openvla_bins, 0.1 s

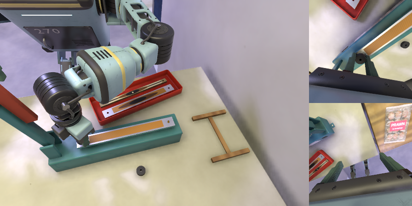R -473 -71 525, -4 61 79, -100 4 -8, 110. L -217 106 581, -5 60 80, 80 50 -33, 28. Base. Camera 636, 4 -61 -79

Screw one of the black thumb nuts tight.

128 128 128 128 128 128 255 128 128 128 127 127 127 0 128 128 128
